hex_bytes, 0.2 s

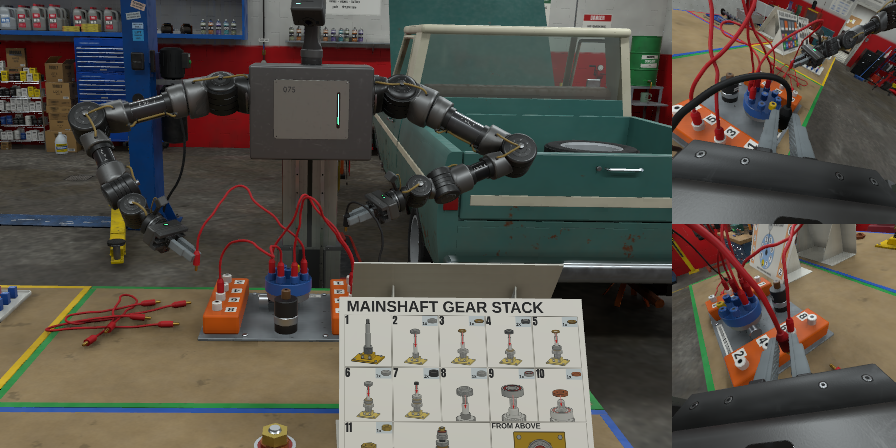R -351 542 1666, 80 43 -43, -45 -6 -89, 15. L 48 473 1794, -89 31 -35, -40 -11 91, 15. Base. Camera 697, 1 26 96, 100 -2 0

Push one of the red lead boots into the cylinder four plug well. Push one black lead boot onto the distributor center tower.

8237558987F980589FFF9790871A388697F98E3FF9800800800
